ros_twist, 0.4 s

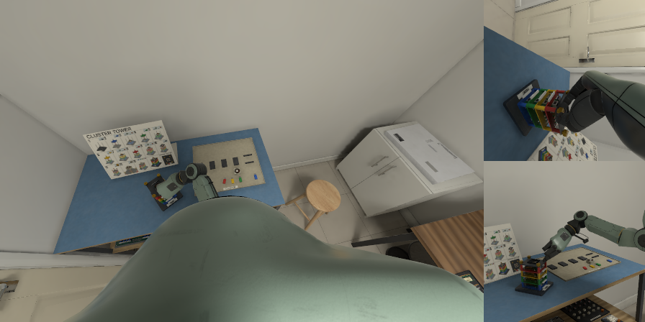R 499 302 156, 55 46 -70, -63 78 0, 2, tips 19 40 148, 21 70 150, 8 52 80, -14 50 71. Base. Camera 97 -14 941, 52 -11 -85, -20 -98 0

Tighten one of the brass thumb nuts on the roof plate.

twist: {linear: {x: 0.000, y: 0.004, z: 0.001}, angular: {x: -0.01, y: -0.01, z: -0.74}}
gripper: {position: 0.000}
thumb: {thumb_x: 0.000, thumb_y: 0.000, thumb_z: 0.000}
index: {index_x: 0.000, index_y: 0.000, index_z: 0.000}
middle: {middle_x: 0.000, middle_y: 0.003, middle_z: -0.005}
ring: {ring_x: 0.000, ring_y: 0.001, ring_z: -0.004}
cmd_vel: {linear: {x: 0.000, y: 0.000}, angular: {z: 0.000}}
